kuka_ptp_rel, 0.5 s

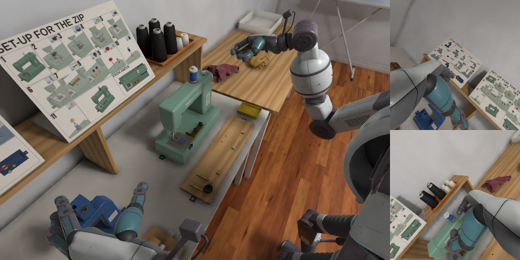R joints 45 15 -11 135 28 -93 94, 649 -57 418, 35 84 -42, 84 -48 -26, 29, tips 24 24 133, 25 92 135, 9 55 93. L joints 5 25 67 139 58 -71 67, 420 599 455, 87 -37 -32, -42 -90 -9, 119, tips 21 13 152, 30 -130 154, 6 -130 154. Torso joints 513. Base. Camera 159 615 850, 50 -48 -72, -68 -73 1

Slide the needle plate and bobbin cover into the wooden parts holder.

R: PTP_REL {A1 -0.05, A2 0.05, A3 0.12, A4 0.01, A5 0.11, A6 0.04, A7 -0.03}
R: GRIP(29.2)
L: PTP_REL {A1 0.01, A2 0.01, A3 -0.02, A4 0.12, A5 -0.06, A6 -0.05, A7 0.09}
SET_base({forward 0.0, left 45.0, turn_left 0.08})
